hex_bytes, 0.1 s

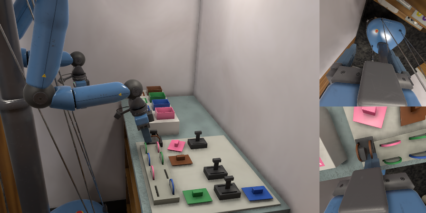R -35 570 988, 25 97 4, 14 0 -99, 3. L -387 552 1315, 0 100 0, 44 0 -90, 94. Base. Camera 617, 1 40 92, 100 -2 0

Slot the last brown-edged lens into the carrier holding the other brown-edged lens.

801804806800800800DC0800800800800800800000800800800
